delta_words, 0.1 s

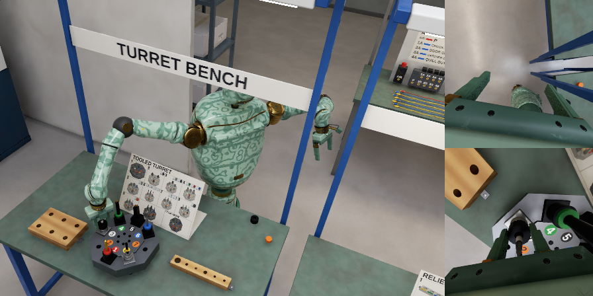R -444 1368 1115, -1 100 1, 80 0 60, 41. L 593 1181 1476, 25 94 -21, -68 1 -74, 110. Base. Camera 1511, 4 63 78, 100 -7 0

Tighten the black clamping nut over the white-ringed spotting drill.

R up 1 near 1 ccw 6 close 10 L right 0 B500500500
